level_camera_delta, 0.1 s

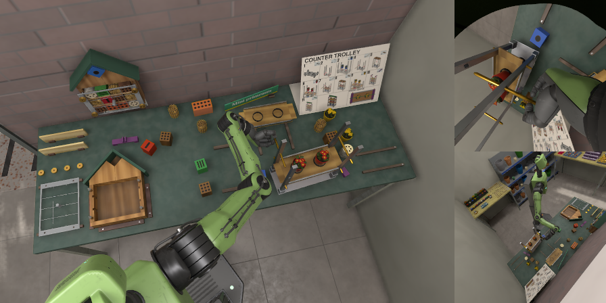R 195 1129 529, 100 -1 6, 1 99 -12, 8, tips 17 30 107, 18 63 108, 6 43 74, -10 40 66. Base. Camera 1381, -1 92 38, 100 1 0

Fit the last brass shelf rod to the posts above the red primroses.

R497501508499500503501t500500501i500500500m500500499r500500500 B500500500
